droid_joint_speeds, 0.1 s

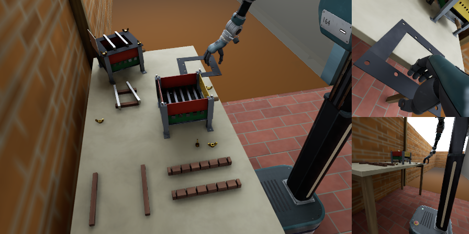R joints 33 82 -109 67 61 27 37, 269 -595 814, 0 1 -100, 100 -3 0, 53, tips 15 13 125, 21 81 125, 4 81 126, -13 81 122, -28 83 109. Torso joints 863. Base. Camera 686 648 1594, -10 -72 -68, -98 18 -4

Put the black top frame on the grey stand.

[0.25, 0.03, -0.07, 0.09, -0.53, -0.38, 0.47, 0.46, 0.000, 0.000, 0.000, 0.000, 0.000, 0.000, 0.000, 0.000, 0.000, 0.000, 0.000, 0.000, 0.000, 0.000, 0.000, 0.000, 0.000, 0.000, 0.00]
